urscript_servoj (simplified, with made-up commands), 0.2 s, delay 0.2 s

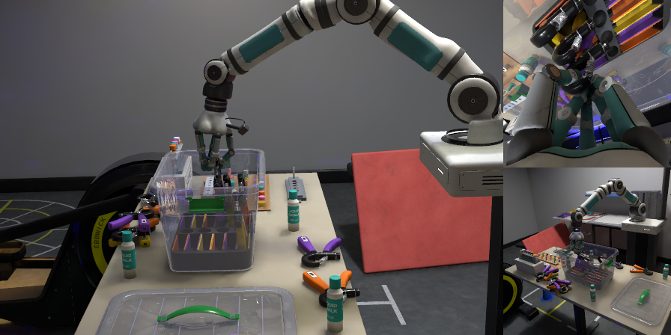R joints 18 44 76 6 50 -25, 718 -187 211, 17 3 -98, 98 6 18, 14, tips 0 -27 146, 11 -5 148, 6 6 151, -6 7 151, -1 -4 148. Torso joints 691. Base. Camera 569 1751 718, 2 -97 -26, -100 -1 -3
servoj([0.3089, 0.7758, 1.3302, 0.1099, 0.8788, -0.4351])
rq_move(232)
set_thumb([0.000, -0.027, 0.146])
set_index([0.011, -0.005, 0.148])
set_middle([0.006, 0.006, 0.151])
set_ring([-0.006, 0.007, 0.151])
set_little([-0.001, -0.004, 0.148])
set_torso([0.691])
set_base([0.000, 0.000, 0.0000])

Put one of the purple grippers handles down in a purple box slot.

servoj([0.3095, 0.8057, 1.3399, 0.1126, 0.8400, -0.4410])
rq_move(255)
set_thumb([0.000, -0.025, 0.146])
set_index([0.002, -0.001, 0.143])
set_middle([-0.002, -0.003, 0.145])
set_ring([0.002, -0.003, 0.145])
set_little([0.002, 0.001, 0.146])
set_base([0.000, 0.000, -0.0002])
